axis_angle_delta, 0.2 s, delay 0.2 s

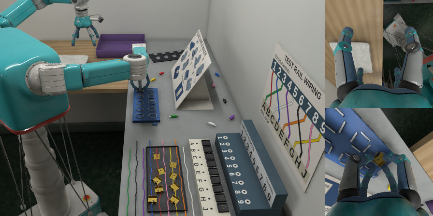R 549 -160 40, -1 0 -100, 69 73 0, 31, tips 0 -22 123, 21 0 122, 0 22 123, -21 0 122. L 410 88 276, 0 0 -100, 0 -100 0, 126, tips 0 73 123, 73 0 123, 0 -73 123, -73 0 123. Base. Camera -362 -1168 870, 60 55 -58, 69 -73 2

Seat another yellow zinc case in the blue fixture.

right position: -4.0 -5.6 1.5; rotation: 0.00 0.00 1.00 14.0; gripper: 3.1; thumb: 0.0 0.0 0.0; index: 0.2 0.0 0.0; middle: 0.0 0.0 0.0; ring: -0.2 0.0 0.0
left position: 0.0 0.0 0.0; rotation: 0.00 -1.00 0.00 0.1
base: 0.0 0.0 0.0
